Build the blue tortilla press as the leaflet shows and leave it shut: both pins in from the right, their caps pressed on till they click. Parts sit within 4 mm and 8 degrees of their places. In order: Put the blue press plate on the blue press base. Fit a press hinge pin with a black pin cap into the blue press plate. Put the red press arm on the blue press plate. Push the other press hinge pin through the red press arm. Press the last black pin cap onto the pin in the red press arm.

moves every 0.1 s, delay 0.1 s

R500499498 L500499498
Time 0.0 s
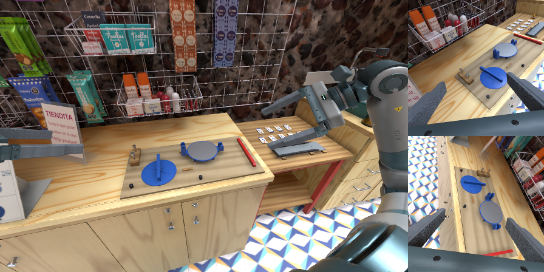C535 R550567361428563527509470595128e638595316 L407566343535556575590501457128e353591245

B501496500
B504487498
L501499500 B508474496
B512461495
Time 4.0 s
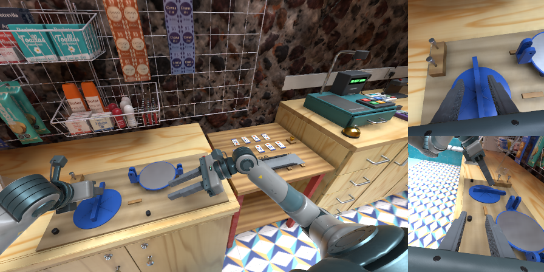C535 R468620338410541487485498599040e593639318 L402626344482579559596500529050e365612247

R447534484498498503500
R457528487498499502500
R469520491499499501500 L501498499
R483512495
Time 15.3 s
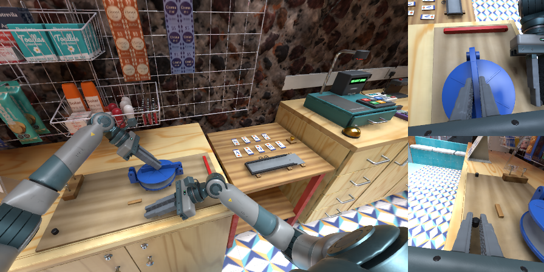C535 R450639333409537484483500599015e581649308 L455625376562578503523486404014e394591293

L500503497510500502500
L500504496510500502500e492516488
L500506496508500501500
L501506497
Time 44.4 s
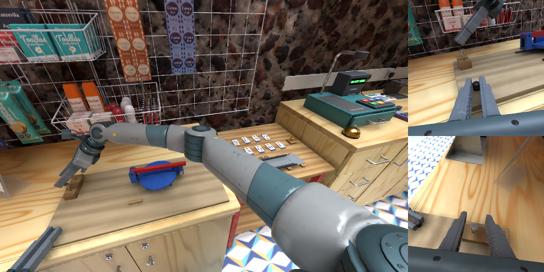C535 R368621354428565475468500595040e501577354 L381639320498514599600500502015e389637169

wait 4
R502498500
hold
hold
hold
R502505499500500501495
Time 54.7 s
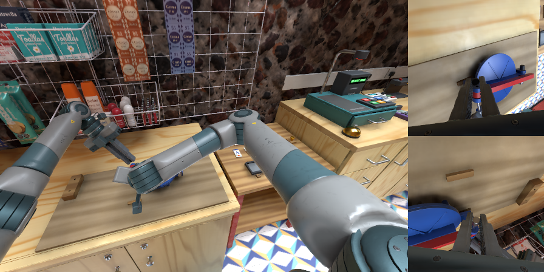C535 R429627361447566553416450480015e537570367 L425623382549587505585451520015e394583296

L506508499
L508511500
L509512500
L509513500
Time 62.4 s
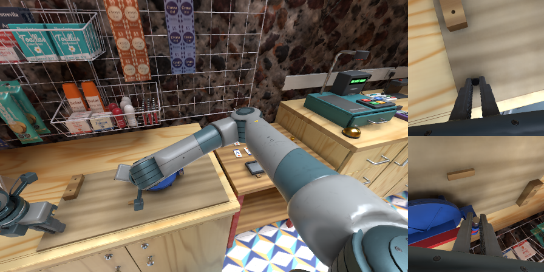C535 R429627362448568551416450480015e538568368 L381642320497597524599500515015e351597229

hold
hold
L502499499500500501507
hold
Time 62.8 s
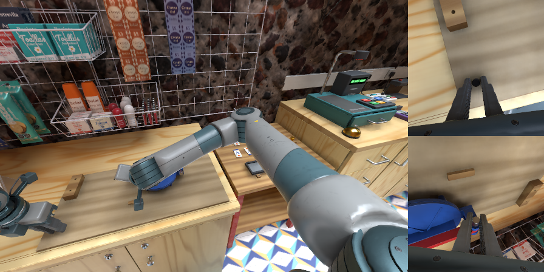C535 R429627362448568551416450480015e538568368 L381642320497597524599500515028e351597229

hold
hold
L501498499
L501493500502500500500
L501488500504501500505
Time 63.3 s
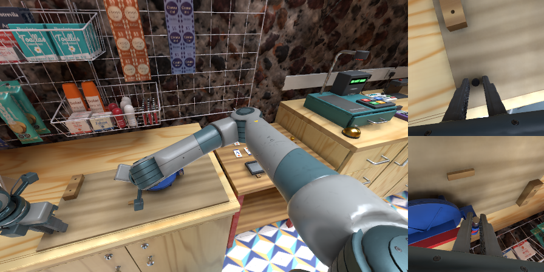C535 R429627362448568551416450480015e538568368 L381641320496597524599500515028e351597229

L501485502510502500500
L502487502517503500503
L502490503525504502500
L501492503530504504503
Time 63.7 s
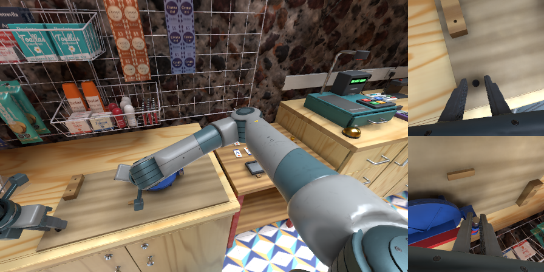C535 R429627362448568551416450480015e538568368 L381637321497591541599499512036e349597219

L501493503534502507500
L501493502535501509500
L502493501532499510500
L502494500527499509500
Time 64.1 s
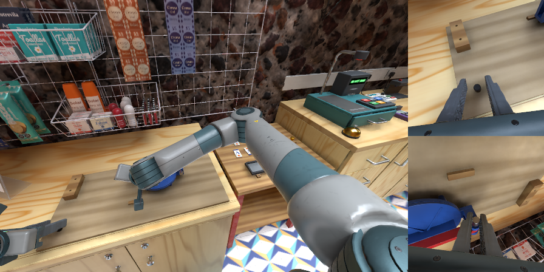C535 R429627362448568551416450480015e538568368 L381635322490568573599504511039e351602198

L502495500520499507500
L503496500514499505500e520530479
L502496501511499504500e535552483
L501497500511498503500e557576482
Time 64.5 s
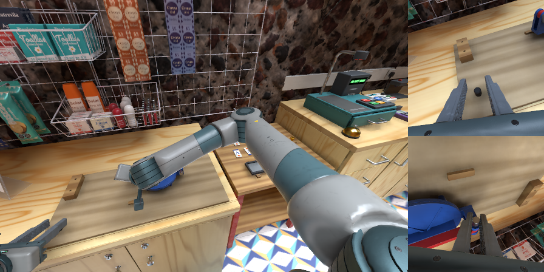C535 R429627362448568551416450480015e538568368 L382634323485551585599508512039e358612189

L499498499512498503500e575586482
L498497497514497504500e591587483
L498497497518497504500e596575483
L498496497520500501500e582554481
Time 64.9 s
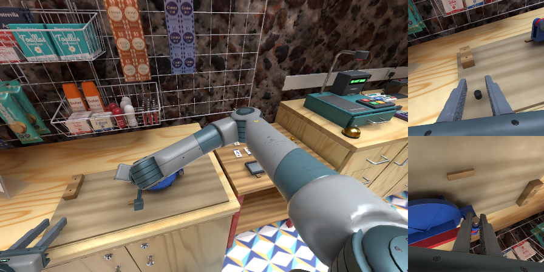C535 R429627362448568551416450480015e538568368 L381633323482536592598509515039e385640182

L499495497521503498500e557530480
L500494498518505496500e528511483
L501495499513506495500e507500487
hold
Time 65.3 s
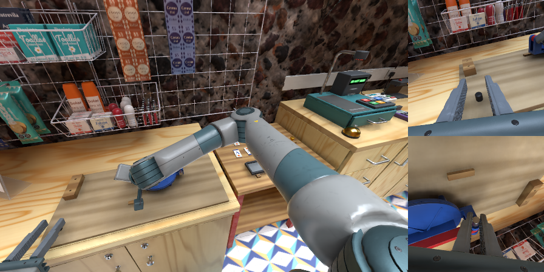C535 R429627363448568551416450480015e538568368 L381632322488516598599503512039e398646175

hold
hold
hold
L501505500500500499496e505503502
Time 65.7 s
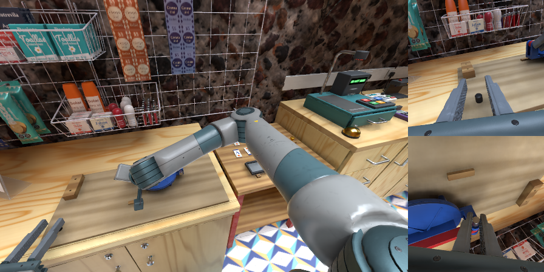C535 R429627362448568551416450480015e538568368 L381631322490514599599501510039e398646175

L502511500500500499492e510506502
L502516500e511506501
L501516500500500500497e507504500
L501513500e503501500
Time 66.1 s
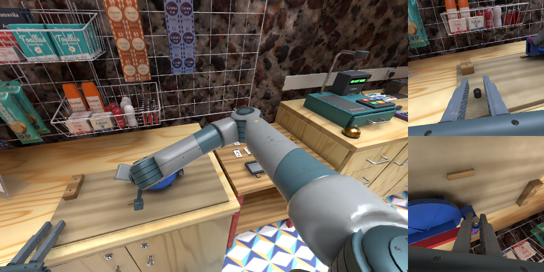C535 R429627362448568551416450480015e538568368 L381636322490514599600500510028e401647174

L501509500e501500500
hold
hold
L501500499
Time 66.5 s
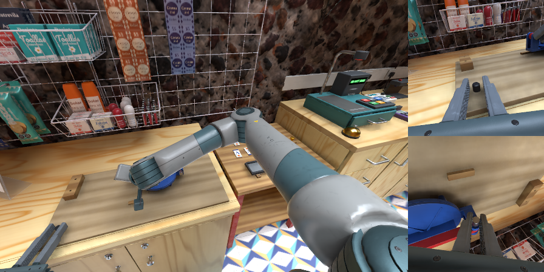C535 R429627362448568551416450480015e538568368 L381639322490514599600500510028e402647174

L501499499500500500496
hold
L501499500500500500476
hold
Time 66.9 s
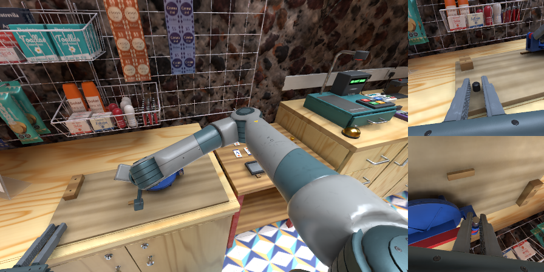C535 R429627362448568551416450480015e538568368 L381639322490514599600500510015e402647174

hold
L501499499
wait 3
L501490500499501500500
L502482502498502499500
L506478510493505495500
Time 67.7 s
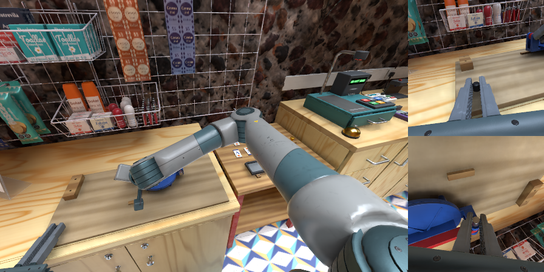C535 R429627362448568551416450480015e538568368 L381637323491515598600500509015e400647175

L510482519488508492500
L515487531482512489500e452485554
L519490540478514487500
L523492545476515485500
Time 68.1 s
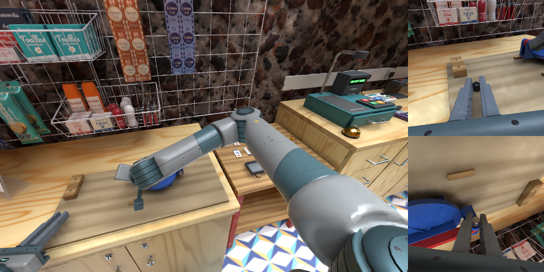C535 R429627363448568551416450480015e538568368 L385632332506533594599488498015e386643191

L524494547475515485500
L525495548474514486500
L526494549473513487500
L528494551471511488500
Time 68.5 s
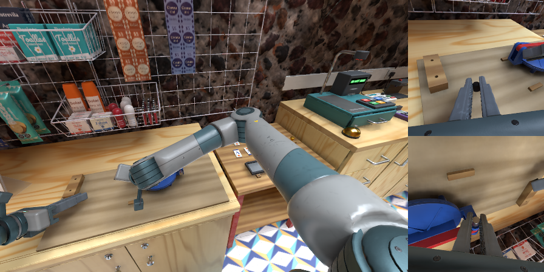C535 R429627362448568551416450480015e538568368 L394631349528557577594468489015e373632222

L530493552469510488500
L532493551467508490500
L533492548467506492500
L534492543468504494500
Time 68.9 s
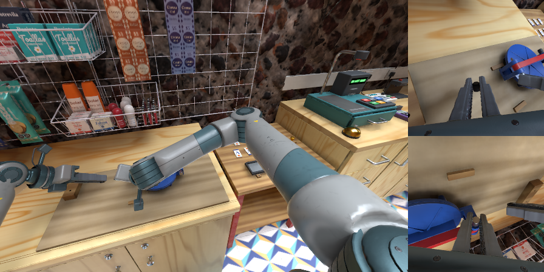C535 R429627362448568551416450480015e538568368 L404629367545576547587452494015e375615259

L535493536470502496500
L536494530471501497500
L537495522473500498500
L538496516476500499500
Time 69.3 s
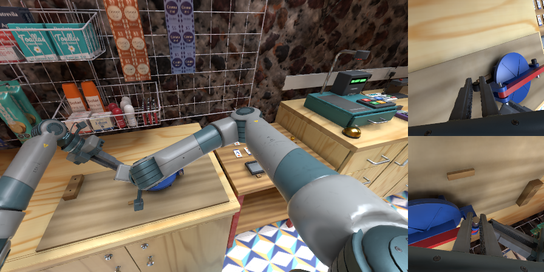C535 R429627362447568551416450480015e538568367 L416628379551585516584447510015e388595287

L534497508481500500500
L527497502486500500500
L516498499492500500500
L508499498
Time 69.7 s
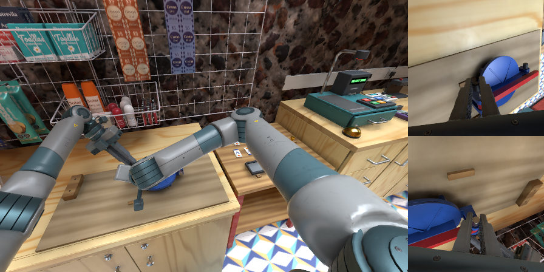C535 R429627362447568551416450480015e538568367 L426627381551586499584450521015e399583298

hold
hold
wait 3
L500499497
hold
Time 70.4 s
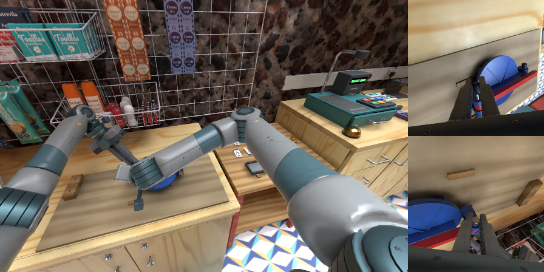C535 R429627362447568551416450480015e538568367 L427627382551586498584450521015e400583299

hold
hold
L501498497500501500500
L500497496
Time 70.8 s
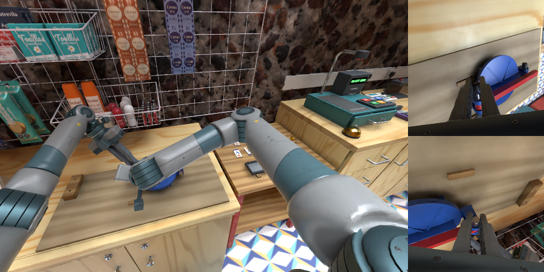C535 R429627362447568551416450480015e538568367 L426627381551586498584450521015e400583298

L501497494
L501498493
L502499493e501505499
L502498493e502505499
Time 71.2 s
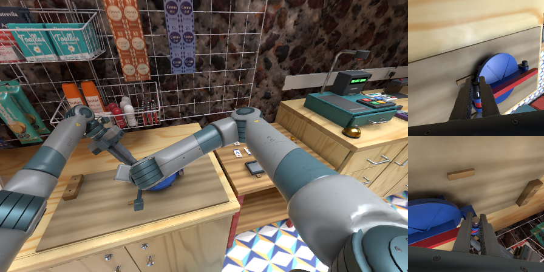C535 R429627362447568551416450480015e538568367 L427627380551586498584450520015e399585297

L502498493e500504499
L502499493e496501497
L502499492e494500497
L502499492e494500496
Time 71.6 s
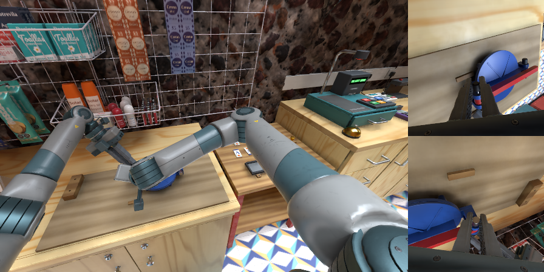C535 R429627362447568551416450480015e538568367 L427627378551586498584450520015e397587296

R501498501 L502499492e494499497
R500498502 L502498494e495497498
R500498503 L502498495e496496499
R500498504 Le497495500
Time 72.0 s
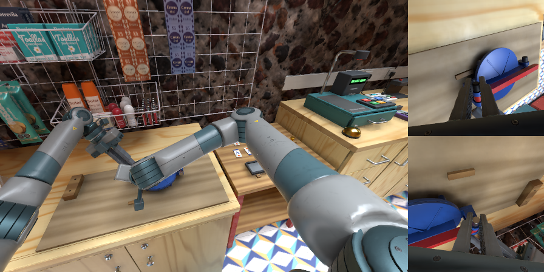C535 R429627362447568551416450480015e538568368 L427627376551586498584450520015e394588294

L501498496
hold
R500498502 L501498497499501499500
R501498501 L501498499
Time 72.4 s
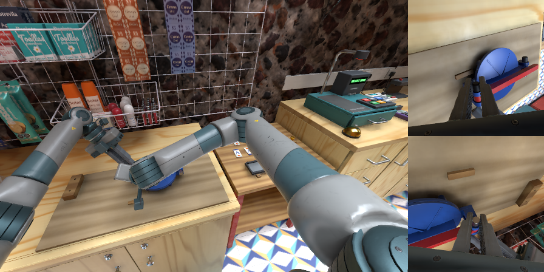C535 R429627362447568551416450480015e538568368 L427627376551586498584450520015e393587294

R501498500 L500498500
R501498498 L500498501
L499499501
hold
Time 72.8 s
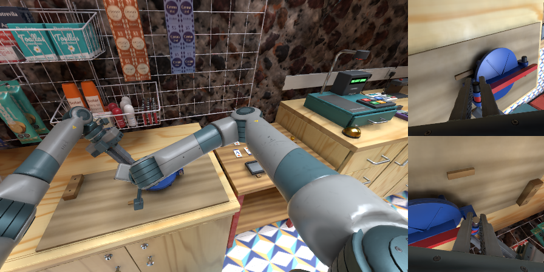C535 R429627362447568551416450480015e538568367 L427627377552585497584450520015e395585295

hold
hold
R501498497 L501498499
L500498500
hold
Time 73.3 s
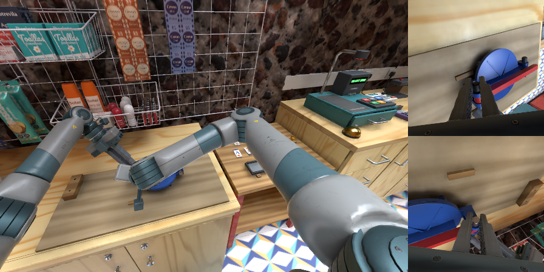C535 R429627362447568551416450480015e538568367 L427627377552585497584450520015e395585295

hold
hold
R501498498
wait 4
R501498500 L500498502
R500498501 L499498505
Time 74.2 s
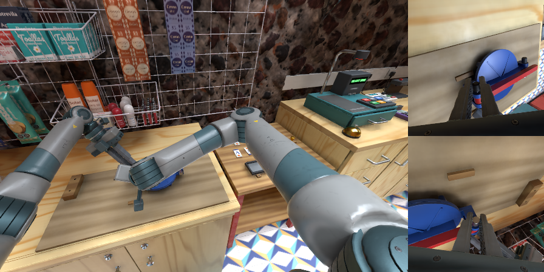C535 R429627362447568551416450480015e538568367 L427627378552585497584450520015e395585295

L498498508
L498499507
L499499504501500501500
R501498500
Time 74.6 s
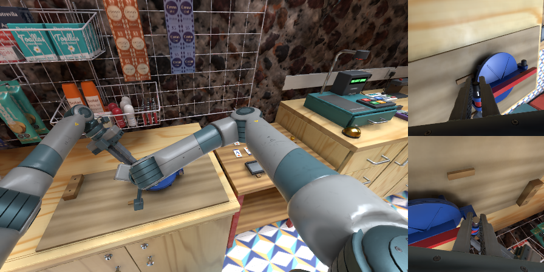C535 R429627362447568551416450480015e538568367 L426626381552585497584450520015e398581298

hold
hold
L501499497
L502500496
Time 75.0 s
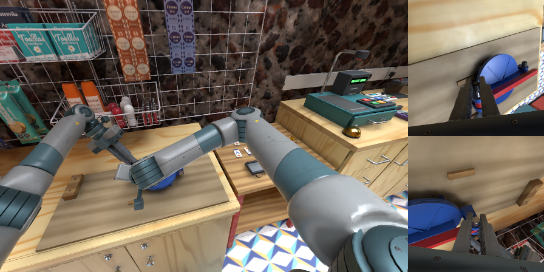C535 R429627362447568551416450480015e538568368 L426626381551586498584450520015e398581298

L502500494
L502500493
L502499492
L502499492499500499500
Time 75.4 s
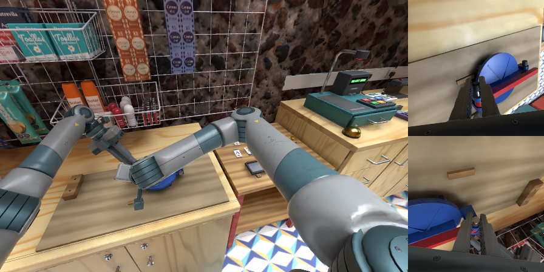C535 R429627362447568551416450480015e538568368 L427627380551586498584450520015e396583296

L503499492
L503499492
R500498501 L502499492
R500498502 L502498493
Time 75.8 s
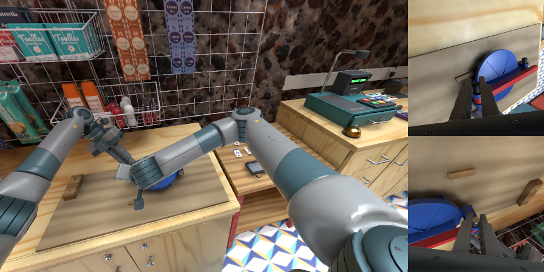C535 R429627362447568551416450480015e538568368 L427627377552585497584450520015e394585295

R500498502 L501499495
R500498503 L501499495
hold
hold
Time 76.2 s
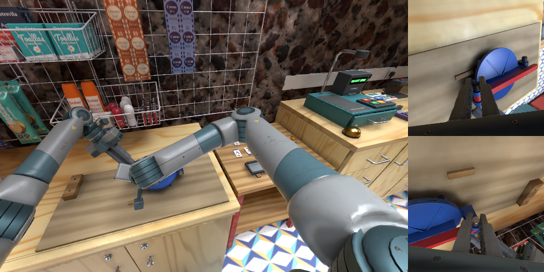C535 R429627362447568551416450480015e538568367 L427627377552586498584450520015e394586294

hold
R500498502 L501499497
R501498500 L500499499
R501498499 L500499500
R501498498 L499499501
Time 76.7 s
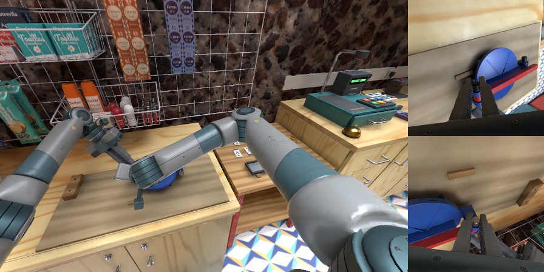C535 R429627362448568551416450480015e538568368 L427627377552585497584449520015e394585295

hold
hold
hold
L499498503
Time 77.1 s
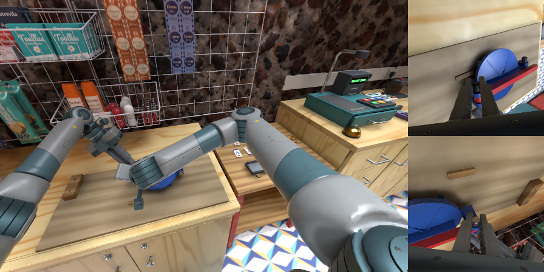C535 R429627362447568551416450480015e538568367 L427627377552585497584449520015e395585295

R501498498500500500514 L498498507
R501498499500500500510 L498499510
R501498499 L498499509
L499499505
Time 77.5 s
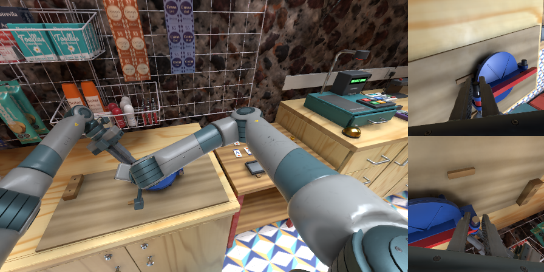C535 R429626362447568551416450480025e538568368 L426627381552585497584449520015e398581298

hold
R500500496
R500500494
hold
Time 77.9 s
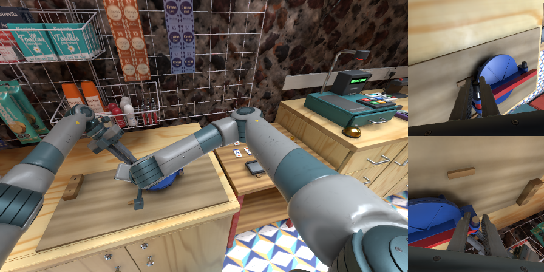C535 R429627362447568551416450480025e538568368 L426627381552585497584450520015e398580299

hold
hold
R501499498500500500496
hold
R500499499500500500477
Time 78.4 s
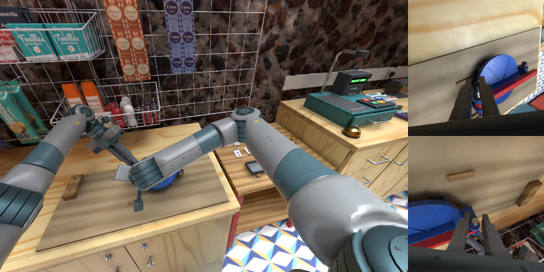C535 R429627361447568551416450480021e538568367 L426627381552585497584450520015e398580299

hold
hold
hold
L501499497501500501500
L502499496
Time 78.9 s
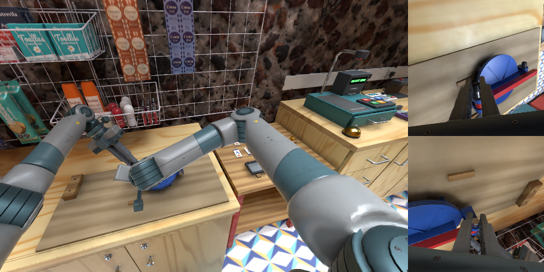C535 R429627361448568551416450480015e538568367 L426627381552585497584450520015e398580299

L502499494
L502499493
L502499492
L502499492
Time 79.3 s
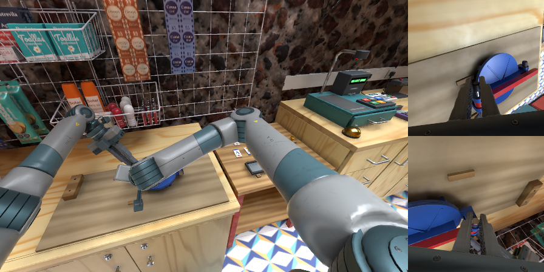C535 R429627361448568551416450480015e538568367 L427627380551586498585450520015e396583297

L502499491
L502499491
R500499500 L502499492
L502499494
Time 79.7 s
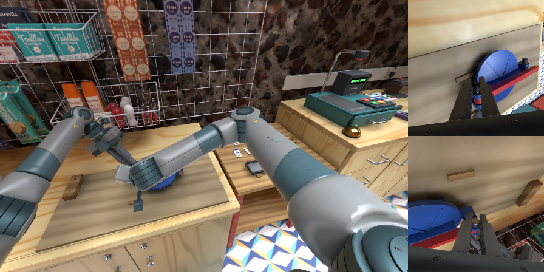C535 R429627361448568551416450480015e538568367 L427627378551586498585450520015e394585295

R499499502 L502499494
R499499503
R499499504501500501500
L502499495499501499500
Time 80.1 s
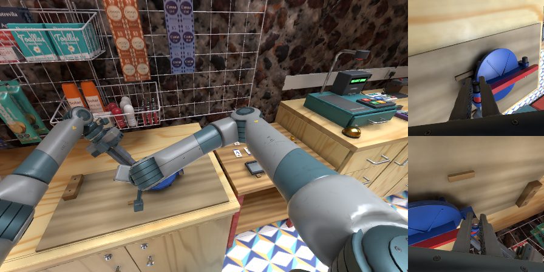C535 R429627361447569550416450480015e538568368 L427627377551586499585450519015e393586294

hold
hold
R499499502 L501500497
R500499501 L501500499
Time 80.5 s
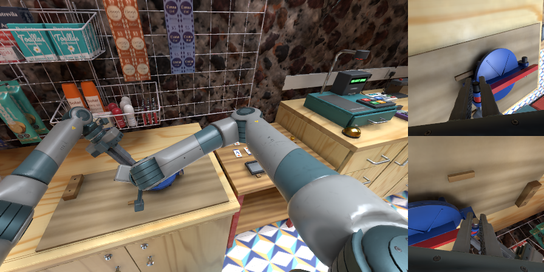C535 R429627361447568550416450479015e538568368 L427627377551586499584450519015e393586294

R500499500 L500500500
R500499498 L500499501
L500499501
hold
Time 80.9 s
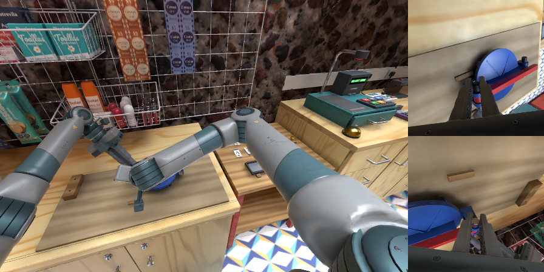C535 R429627361447568551416450480015e538569367 L427627377552585497584450519015e395585295

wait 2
R500499497 L500499499
R500499498500499500514 L500499499501500501515
R500499498500499500512 L501499498501500501512
hold
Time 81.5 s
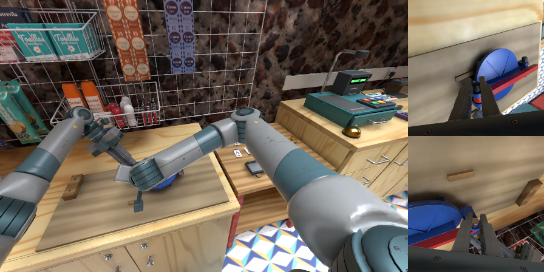C535 R429627361447568551416450480028e538569367 L427627378551586498584450519028e394585295

hold
R502498498 L499497499
R506493493 L495490500
R511487487500501500509 L490482502501500500514
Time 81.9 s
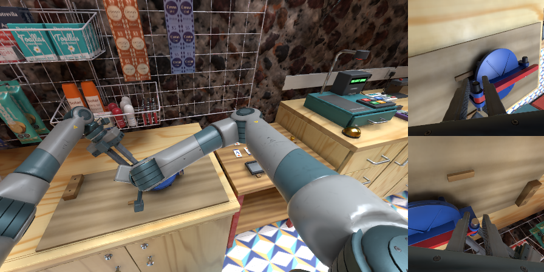C535 R429627361447568551416450479027e538568368 L427627377551586498585450519027e394584295

R514481483498502501500 L485473501503501500500
R515478482496505502519 L482468498507502501523
R513476483491511504500 L480460492514505503500
R512475484487517507516 L480454484521508505516e458498470
